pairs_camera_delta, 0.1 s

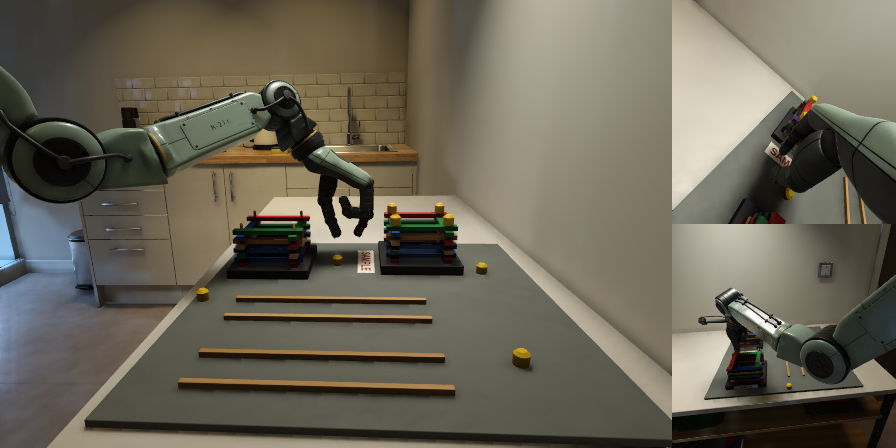R 22 9 807, 2 96 26, 100 -3 5, 11, tips 19 35 149, 21 77 150, 8 53 89, -13 48 79. Base. Camera 284, -2 -96 -26

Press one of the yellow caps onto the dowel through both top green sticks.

position x=+0 y=+0 z=+0 thumb thumb_x=+0 thumb_y=+0 thumb_z=+0 index index_x=+0 index_y=+0 index_z=+0 middle middle_x=+0 middle_y=+0 middle_z=-1 ring ring_x=+0 ring_y=+1 ring_z=+0 | base forward=+0 left=+0 turn_left=+0.0
